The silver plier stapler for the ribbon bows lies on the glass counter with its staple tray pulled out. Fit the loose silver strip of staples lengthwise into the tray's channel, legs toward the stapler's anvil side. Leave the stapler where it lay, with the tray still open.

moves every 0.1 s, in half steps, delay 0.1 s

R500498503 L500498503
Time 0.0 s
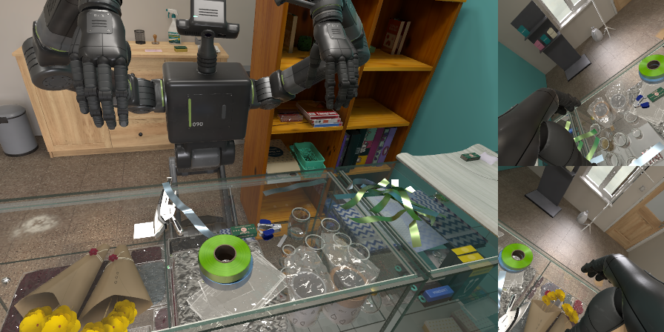C534 R451552369500600500526500404096t515488623i521606624m504606625r487607622l472604602e394554424 L543554408500600500474500596096t515512623i521394624m504394625r487393622l472396602e579546485

R499490504 L499490504e502506489
R499474507e502480504 L498474506e504510471
R498454509498500499500e503462508 L496456507498500499500e500506460
R499442507e506450511 L499444507e493496459
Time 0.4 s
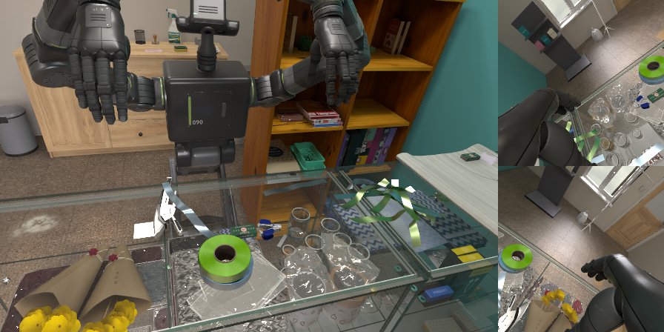C534 R451547370500600500526500404096t515488623i521606624m504606625r487607622l472604602e394550425 L542549409500600500474500596096t515512623i521394624m504394625r487393622l472396602e579547481

R499440504e511446512 L499440504e484490460
R500446500e512450510 L500446500e483488464
R500456497e509454508 L500456497e485488468
R501466496e505460504 L501466496e488492471
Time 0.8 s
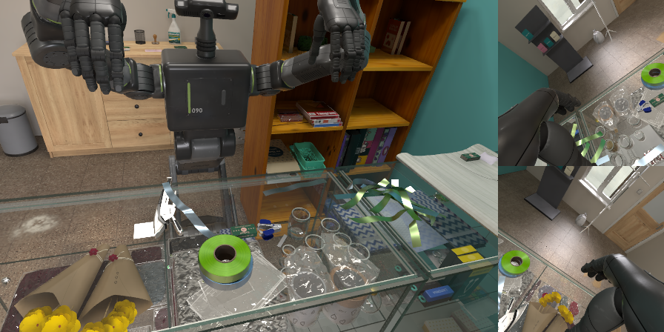C534 R451537370501600500526500404096t515488623i521606624m504606625r487607622l472604602e396540427 L543539409500600499474501596096t515512623i521394624m504394625r487393622l472396602e576544474

R501478498e499470502 L500480497502500501500e492500472
R500492500 Le496508480
R499498502500500500500
L500498503
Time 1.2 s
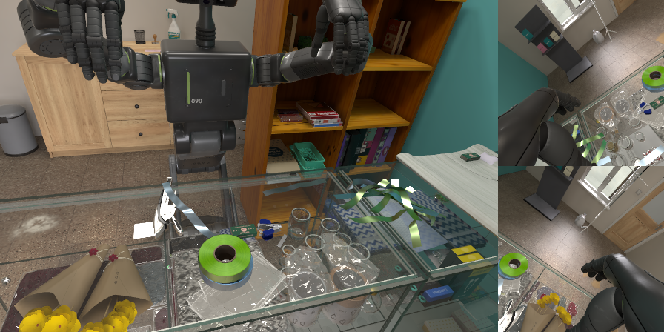C534 R451535369500600500526500404096t515488623i521606624m504606625r487607622l472604602e395537427 L543537408499600500473500596096t515512623i521394624m504394625r487393622l472396602e575545470

R500496503
hold
hold
Li499500500m500507500r500502500
Li497500500m500533494r500520501l501508504
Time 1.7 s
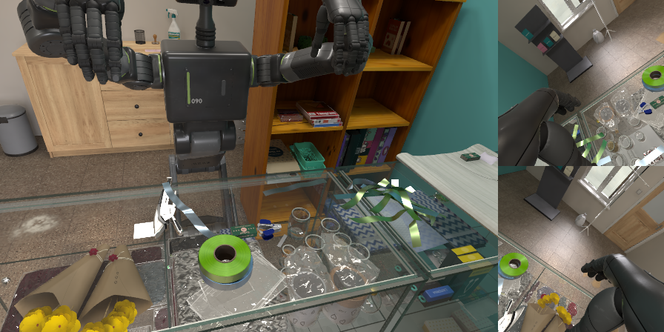C534 R451534369500600500526500404096t515488623i521606624m504606625r487607622l472604602e395537427 L543537408500600500474500596096t515512623i521394624m504394625r487393622l472396602e575545470

Li495500500m501555473r501551487l503537506
Li495500500m502550457r502562457l507561486
Lm502527461r502541448l506552460
Lr502514463l504526456
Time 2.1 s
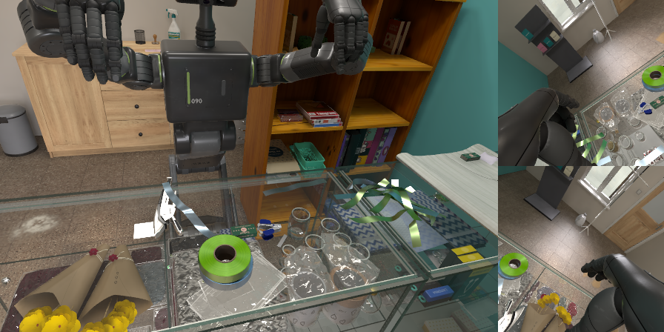C534 R451534369500600500526500404096t515488623i521606624m504606625r487607622l472604602e395537427 L543537408500600500474500596073t515512623i516395624m505453591r489456593l477449599e575545470

Lm500502493r501501487l500503475
Lm500500495l501500492
Lr500499496l501500495
Li500502501l500500496
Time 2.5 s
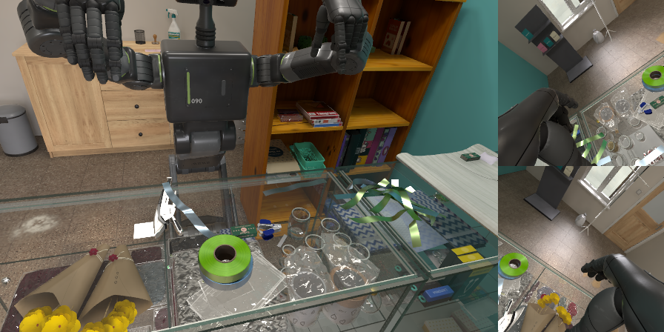C534 R451534369500600500526500404096t515488623i521606624m504606625r487607622l472604602e395536427 L543537408500600500474500596072t515512623i515395624m506456576r490460569l479461563e575545470

L498506499500502500500t500494502i500512502
L496518489499506502500t500489501i500517499e510508506
L494534479499512504500t500489501i500513497e519510514
R500498503 L494546471498516509500t500490499i500510489e524516515
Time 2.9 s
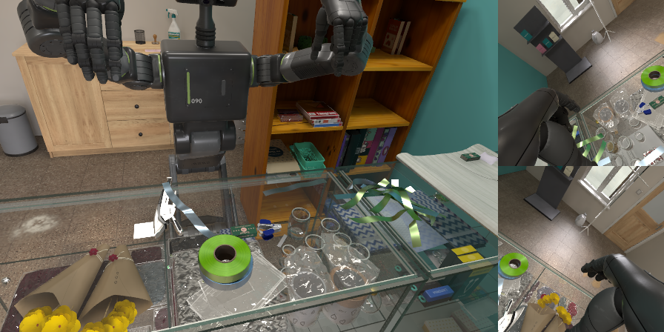C534 R451534369500600500526500404096t515488623i521606624m504606625r487607622l472604602e395537427 L542539407499600500476500597056t515504625i515410624m506456575r490459566l479461560e577546471

L492560464498520511500t500491495i501511484
L490574454498526511500t500489489i500504492
L488584447498528511500t500488484i500503493
L486590443498530514500t500490494i500503498m500500499
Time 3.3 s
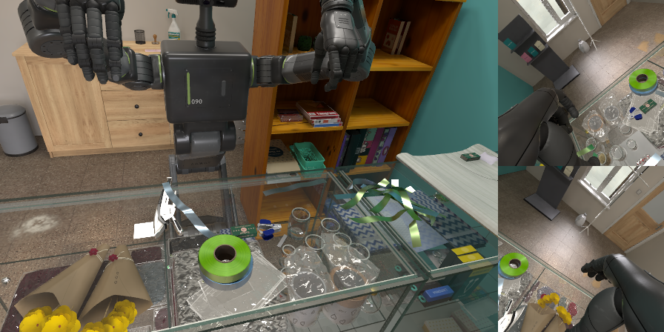C534 R451534369500600500526500404096t515488623i521606624m504606625r487607622l472604602e396537427 L540552398492600500491500600037t516490617i515420611m506456575r490459566l478461560e580555470

L484592442498532514500t500489502i502513494m500500497r500500498l501500498
L484594442500532516500t500500498i500500499m500501500r500500501l501500500
L484592442501530514500t500502495m500500501r500500501
L486592443501530514500t500504494l500500501
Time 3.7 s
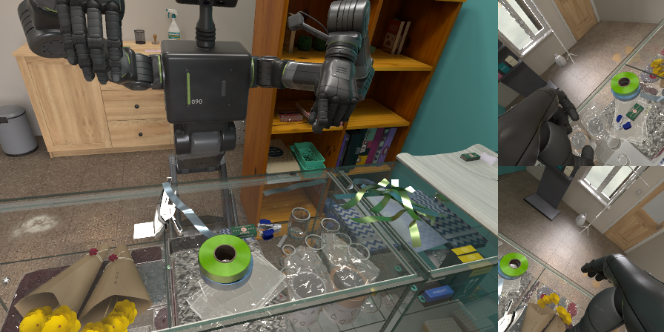C534 R451534369500600500526500404096t515488623i521606624m504606625r487607622l472604602e395537427 L537571386483598503513499599025t516482612i516426607m506457573r490460566l479461559e580568465

L486594443502530513500t500501496
L486596446502528513500t500500498
L485596447502528513500t500500499
L487594451502526513500
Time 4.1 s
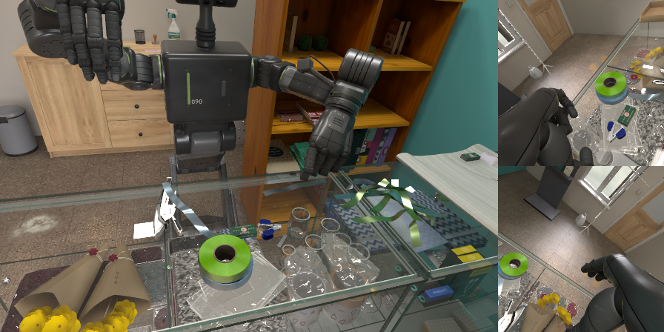C534 R451534369500600500526500404096t515488623i521606624m504606625r487607622l472604602e395537427 L534590375475596509532499595029t516484607i516422608m506456574r490460566l479461560e573579459

L487590457502524510500
L490584465502518507500
L494574476502512504500
L498564487500506503500
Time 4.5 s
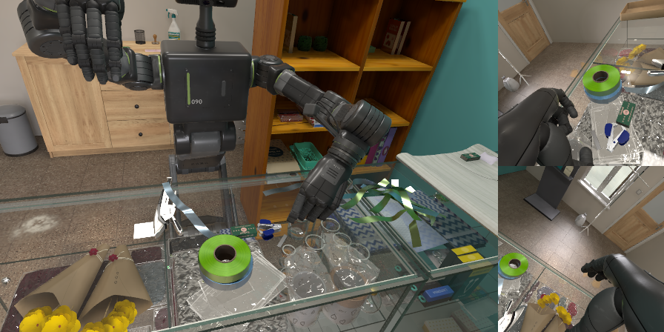C534 R451534369500600500526500404096t515488623i521606624m504606625r487607622l472604602e395537427 L531608366470594516546500589029t516484607i516422608m506456574r490460566l479461560e564585453

L500552497
L500542503500502500500
L500532503
L500526503
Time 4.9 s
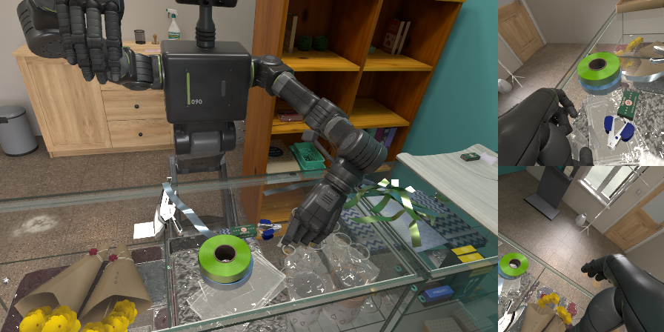C534 R451534369500600500526500404096t515488623i521606624m504606625r487607622l472604602e395537427 L531618365470594517549500587029t516484607i516422608m506456574r490460566l479461560e563590453

L500518503
hold
hold
hold
